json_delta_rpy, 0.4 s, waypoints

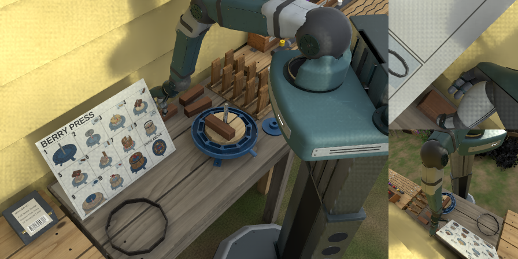R 441 -432 56, -1 -1 -100, 66 -75 0, 42, tips 15 18 124, 21 75 125, 4 75 126. Base. Camera 401 710 1153, -6 -68 -73, -100 9 -1

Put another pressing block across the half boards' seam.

{"arm": {"position": {"x": 0.4, "y": -1.2, "z": -35.7}, "rotation": {"roll": 0.5, "pitch": -0.5, "yaw": -1.0}, "grip": 0.43, "thumb": {"thumb_x": 0.0, "thumb_y": 1.0, "thumb_z": 0.0}, "index": {"index_x": 0.0, "index_y": 0.1, "index_z": 0.0}, "middle": {"middle_x": 0.1, "middle_y": -0.7, "middle_z": -0.1}}, "base": {"forward": -0.2, "left": 0.0, "turn_left": 0.0}}
